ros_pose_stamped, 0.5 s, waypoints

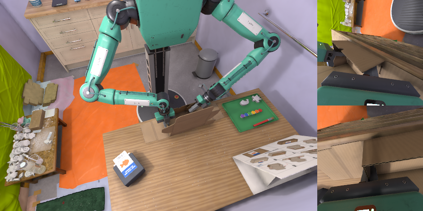R 490 -119 17, 32 1 -95, -2 100 0, 3. L 431 72 20, 2 -72 -70, -1 70 -72, 0. Base. Camera 874 -264 896, -52 14 -84, 30 95 -3
right_pose: {position: {x: 0.4904, y: -0.1194, z: 0.0172}, orientation: {x: -0.009, y: 0.987, z: 0.003, w: 0.161}}
right_gripper: {position: 0.0026}
left_pose: {position: {x: 0.4314, y: 0.0716, z: 0.0200}, orientation: {x: -0.006, y: 0.921, z: -0.389, w: 0.007}}
left_gripper: {position: 0.0000}
base: {forward: 0.0000, left: 0.0000, turn_left: 0.000}

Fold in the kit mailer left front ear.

right_pose: {position: {x: 0.4887, y: -0.1220, z: 0.0046}, orientation: {x: -0.011, y: 0.989, z: 0.002, w: 0.151}}
right_gripper: {position: 0.0000}
left_pose: {position: {x: 0.4338, y: 0.0757, z: 0.0194}, orientation: {x: -0.007, y: 0.921, z: -0.390, w: 0.006}}
left_gripper: {position: 0.0003}
base: {forward: 0.0000, left: -0.0001, turn_left: 0.000}
